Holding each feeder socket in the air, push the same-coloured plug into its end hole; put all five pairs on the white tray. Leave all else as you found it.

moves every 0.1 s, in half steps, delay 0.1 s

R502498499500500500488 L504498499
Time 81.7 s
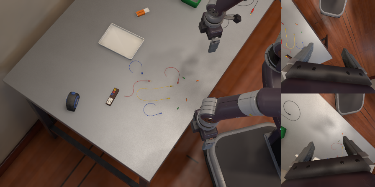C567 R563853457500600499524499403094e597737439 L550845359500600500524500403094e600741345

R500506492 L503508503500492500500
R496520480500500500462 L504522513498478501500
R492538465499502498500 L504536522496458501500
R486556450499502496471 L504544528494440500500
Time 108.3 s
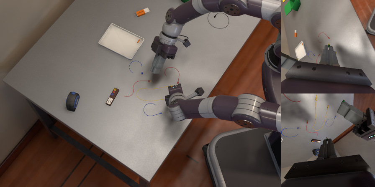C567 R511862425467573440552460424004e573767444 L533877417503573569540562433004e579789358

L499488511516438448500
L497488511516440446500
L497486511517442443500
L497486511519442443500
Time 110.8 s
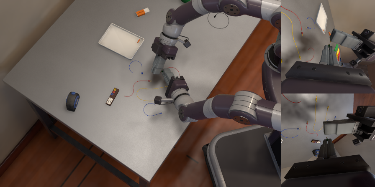C567 R511863425468573440552460424004e573768445 L522867432467531589524411540004e579794363

R507506504
R507502502
hold
hold
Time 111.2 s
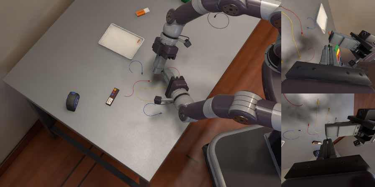C567 R512864426468574440551460424004e573768445 L522867432467531589524411540004e579794363

hold
hold
hold
hold
hold
R503496497
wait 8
R504498499
R506498500
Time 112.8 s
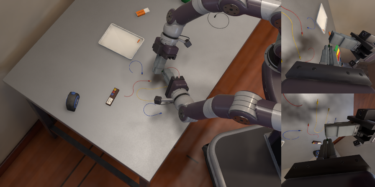C567 R512864426468574440551460424004e573768445 L522867432467531589524411540004e579794363

R509500502
R511502503
R513502502
R513504501499500498500
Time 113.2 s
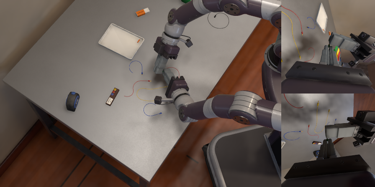C567 R514864427468573440551460424004e574768445 L522867432467531589524411540004e579794363

R513504502
R515504502
R516506504501500498500
R518506503501500496500
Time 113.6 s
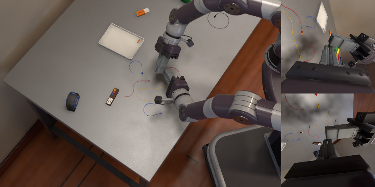C567 R515865427468573440551460424004e574768446 L523868432468531589524411540004e579794363

R515506502
hold
R510502499
R506498498
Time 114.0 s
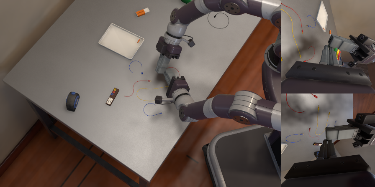C567 R516866428468573440550459424004e574768446 L523868432469532589524411540004e579794363

R503496497502498499500
R501494496
R499494496501498502500
R497494497501498502500
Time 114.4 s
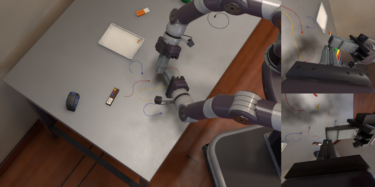C567 R515865427468573440551460424004e574768446 L522867432467531589524411540004e579794363

R497494497
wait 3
L504500499500500500510
L504500499500500500509
hold
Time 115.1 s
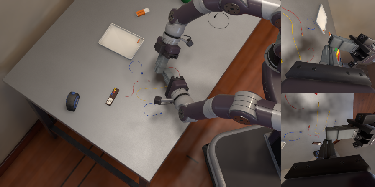C567 R514864427468574440552460424004e574768446 L522867432466531589524411540004e579794363

hold
hold
hold
hold
L502496499
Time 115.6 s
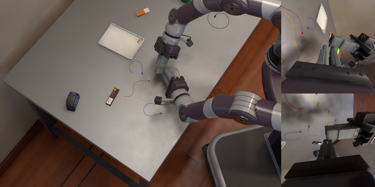C567 R514864427468573440552460424004e574768446 L522867432467531589524411540013e579794363

L507496494498500499500
L513494488496500499500
L524494476487510506503
L536492465473532520500
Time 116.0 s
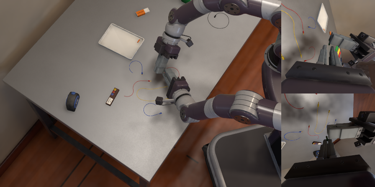C567 R514864427468573440552460424004e574768446 L524867430467533588524412542013e579792362

R496488499 L534496457464548533500
R483472499502502499500 L518504455465556543500
R468476518506508492500 L504512455466562549504
R452498551510520485500 L496516457465564554500
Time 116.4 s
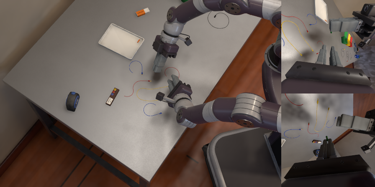C567 R511861427468574441550461423004e574767445 L529867422486549586560435547020e578785357

R449522575516530475500 L489518462468562555500
R454532580520534467500 L486518466468562555500
R459536576523540464500 L486516466465562554503
R462536571526544466500 L487514468464560550500
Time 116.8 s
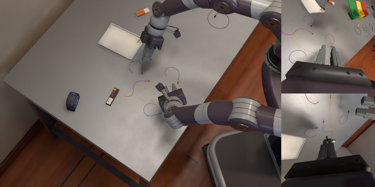C567 R501866442474586456525462411004e566770448 L526871414500567575595476521023e576787355

R463536569527548470500 L489514470464560548500
R463536569530552473500 L488514472462562548500
R464540571534556480500 L488514474459562547500
R461544574536558488500 L488516472458562543500
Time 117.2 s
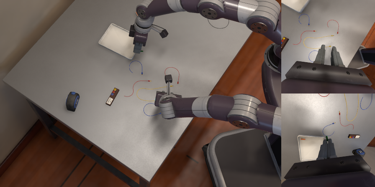C567 R492874457484597481484479404004e558779449 L523875408502585553597512478023e576786357

R464550564532552497500 L488516472457564539500
R473556549526542505500 L485520471457566537500
R484552532519528507500 L485522471455566534500
R496540514512514505500 L487526470456566529500
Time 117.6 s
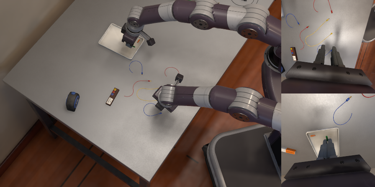C567 R485886470485599506451498413004e552793448 L520879402494597525570522432023e577787362

R501526502 L488530474460562526500
L491536477463552523500
L496534485474536518500
L500532494487520512500
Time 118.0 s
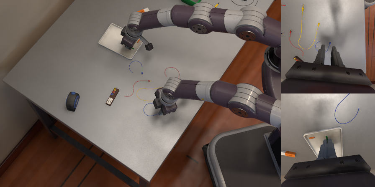C567 R484891471484598510448500415004e552799447 L517888397481598501530507405023e579793369

R504498499 L503524497
L503512497499500502500
hold
hold
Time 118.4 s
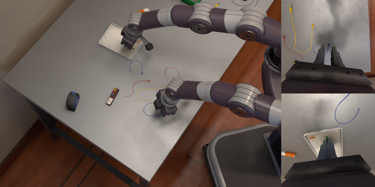C567 R484891471484598510448500415004e552799447 L516891397479598500527505404023e579795369

hold
hold
hold
R506496498
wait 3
